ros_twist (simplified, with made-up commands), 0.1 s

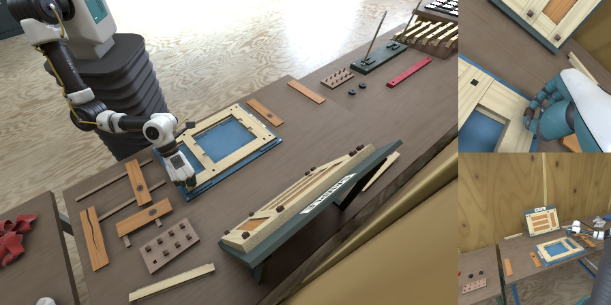R 466 -439 866, 0 0 -100, 70 -71 0, 5, tips 16 33 124, 16 61 124, 7 45 63, -10 43 56, -22 42 51. Base. Camera 718 -814 1560, -16 60 -79, 98 18 -6

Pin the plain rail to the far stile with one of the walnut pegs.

twist: {linear: {x: 0.001, y: 0.000, z: 0.044}, angular: {x: 0.00, y: 0.00, z: 0.00}}
gripper: {position: 0.005}
thumb: {thumb_x: 0.000, thumb_y: 0.000, thumb_z: 0.000}
index: {index_x: 0.001, index_y: -0.011, index_z: 0.001}
middle: {middle_x: 0.000, middle_y: 0.000, middle_z: 0.000}
ring: {ring_x: 0.000, ring_y: 0.000, ring_z: 0.000}
little: {little_x: 0.000, little_y: 0.000, little_z: 0.000}
cmd_vel: {linear: {x: 0.000, y: 0.000}, angular: {z: 0.00}}
